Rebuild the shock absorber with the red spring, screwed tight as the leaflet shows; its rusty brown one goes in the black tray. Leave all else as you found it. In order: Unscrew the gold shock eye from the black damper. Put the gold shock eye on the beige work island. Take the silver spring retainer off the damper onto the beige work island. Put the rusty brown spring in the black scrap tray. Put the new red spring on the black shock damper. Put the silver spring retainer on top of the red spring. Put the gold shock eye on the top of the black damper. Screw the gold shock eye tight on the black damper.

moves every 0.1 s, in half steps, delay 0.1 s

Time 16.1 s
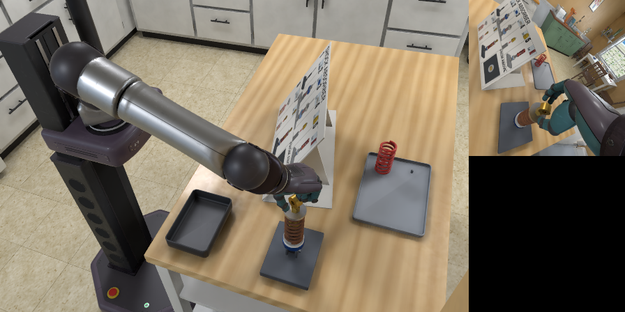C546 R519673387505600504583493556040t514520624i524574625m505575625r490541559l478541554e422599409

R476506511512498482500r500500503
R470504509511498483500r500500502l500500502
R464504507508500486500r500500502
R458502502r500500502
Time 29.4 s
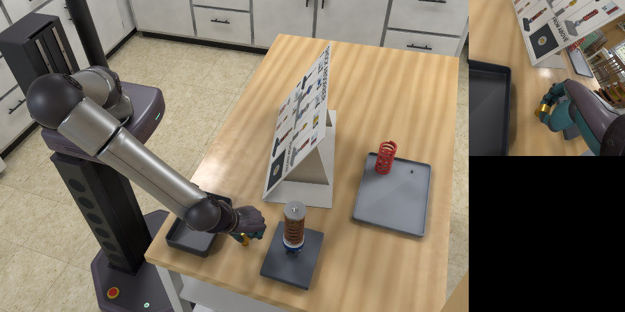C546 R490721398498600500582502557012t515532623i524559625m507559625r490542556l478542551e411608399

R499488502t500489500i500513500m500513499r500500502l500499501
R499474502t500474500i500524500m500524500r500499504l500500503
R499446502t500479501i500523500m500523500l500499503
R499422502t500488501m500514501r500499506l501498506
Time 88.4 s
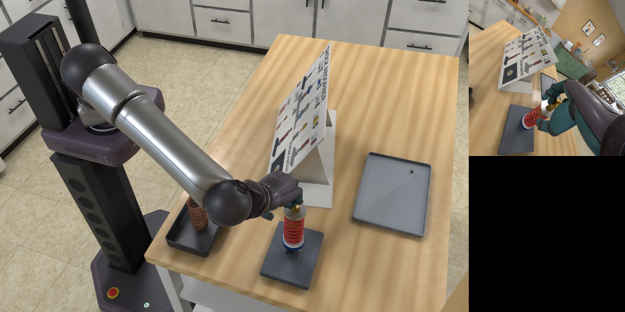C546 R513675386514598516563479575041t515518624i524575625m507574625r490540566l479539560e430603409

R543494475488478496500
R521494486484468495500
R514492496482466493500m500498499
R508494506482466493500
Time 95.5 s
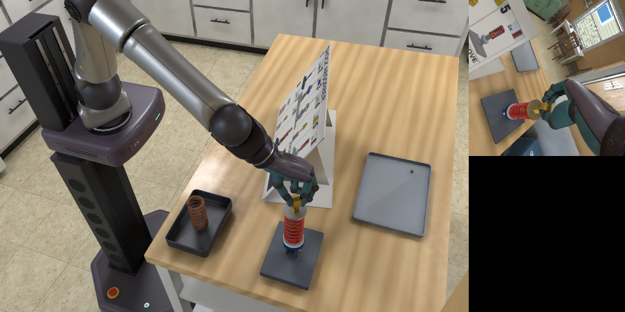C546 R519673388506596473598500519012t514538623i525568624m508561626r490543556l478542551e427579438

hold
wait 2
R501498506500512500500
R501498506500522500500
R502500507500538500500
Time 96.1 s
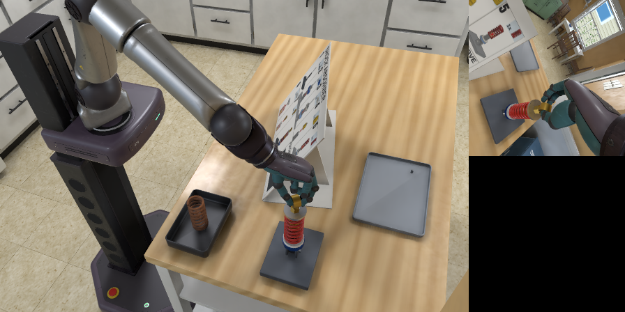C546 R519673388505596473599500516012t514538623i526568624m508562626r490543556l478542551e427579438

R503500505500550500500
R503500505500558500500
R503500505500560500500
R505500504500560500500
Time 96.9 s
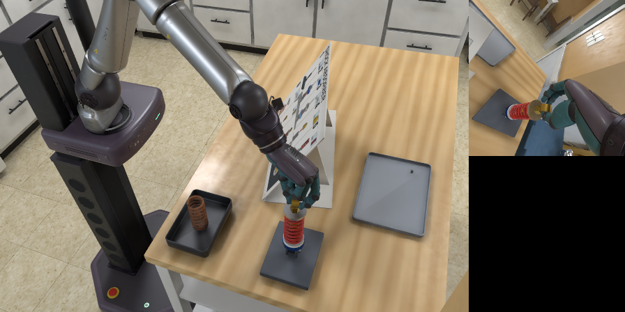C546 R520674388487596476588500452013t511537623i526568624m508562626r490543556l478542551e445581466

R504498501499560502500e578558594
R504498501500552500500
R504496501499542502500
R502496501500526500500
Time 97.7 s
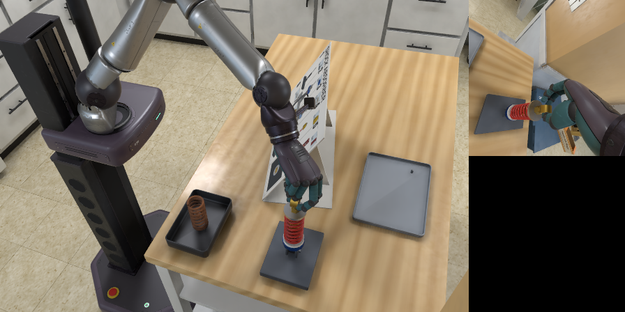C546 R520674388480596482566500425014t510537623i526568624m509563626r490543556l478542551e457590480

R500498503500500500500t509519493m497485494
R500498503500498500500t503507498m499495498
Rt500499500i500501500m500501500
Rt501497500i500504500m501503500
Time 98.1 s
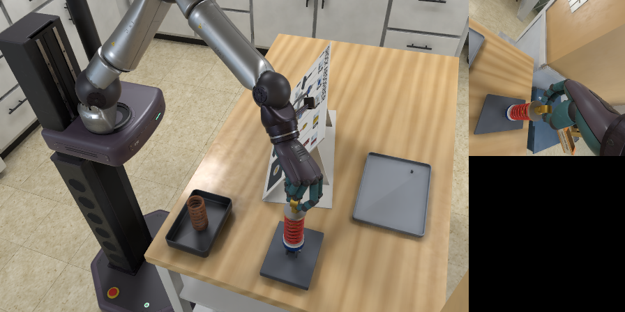C546 R520674388480596481567499426015t508536623i526568624m509563626r490543556l478542551e457590480

R498498499500500500500t501496500i500506500m501505500
R498494499t505479500i500517501m500518499r500498503l500498503
R497478497t507471500i499518501m498520499r500499503l500499503
R494458501t505479500i498511500m497514499r500498506l501498505
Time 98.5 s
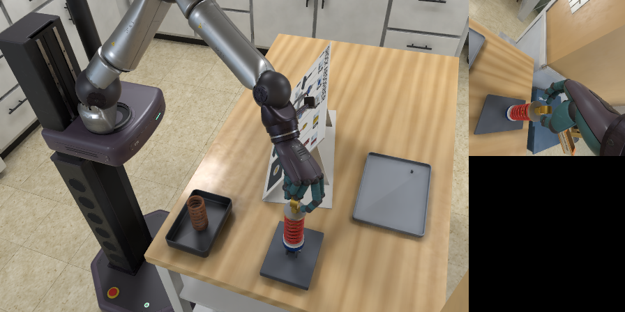C546 R521673388480596481567499426042t511522624i526581625m509576626r490542558l478541552e457590480

R485436509t502493500i498500500m498504500r500500504l501499503
R473424517r500500502l500500502
R452412531r500500502l500500502
R433410541r500500502
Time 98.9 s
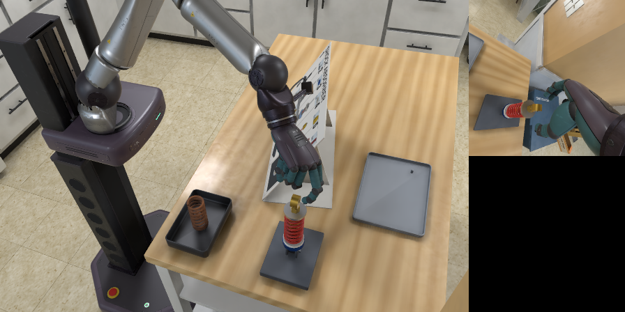C546 R517661391480596481567499426061t514509624i524585626m507584625r490541562l478540557e450585482

R419418553r500500502
R414432556r500500502l500500502
R424452549e413464535
R441466538r500499501l501500501
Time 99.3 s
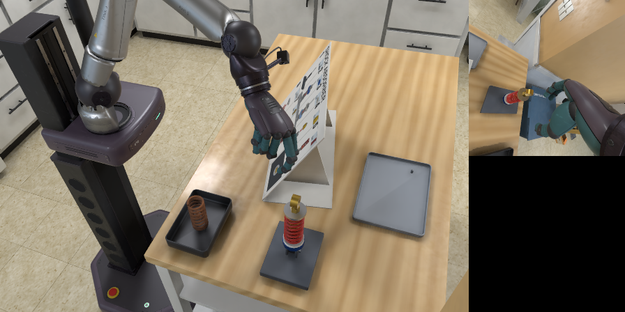C546 R505649399481596481567499426060t514509624i524584626m507584625r490541565l478540559e437577487

R465482521r500499501l501499501
hold
hold
hold
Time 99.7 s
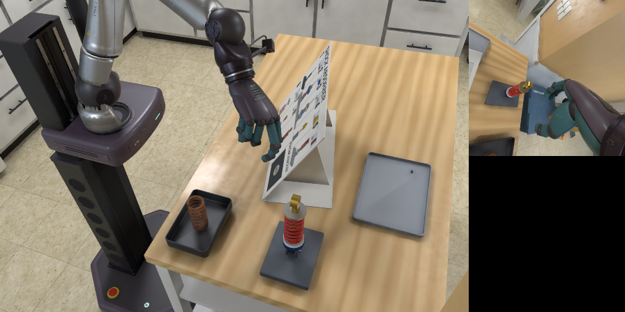C546 R500646402480596481567499426060t514509624i524584626m507584625r490540566l479539560e428574491

R498498499
hold
hold
hold
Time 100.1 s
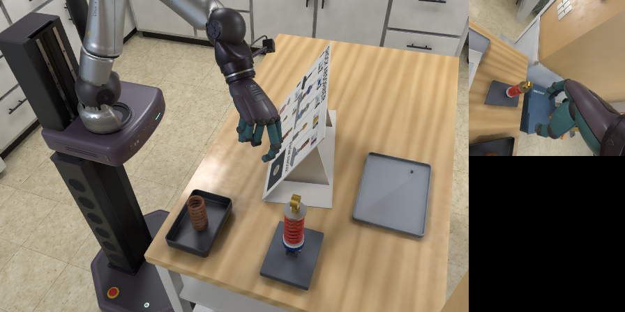C546 R500646402480596481567499426060t514509624i524584626m507584625r490540566l479539560e428574491

R497498497
hold
hold
hold
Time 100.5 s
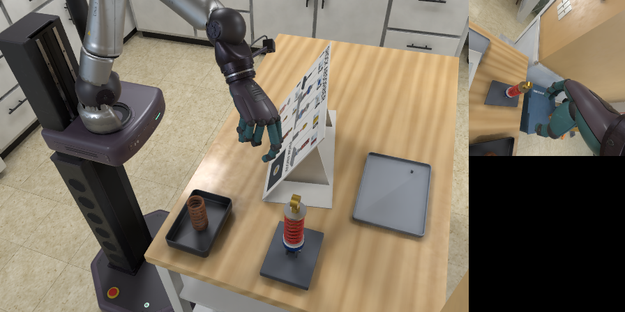C546 R500646402480596481567499426060t514509624i524584626m507584625r490540566l479539560e428574491

done
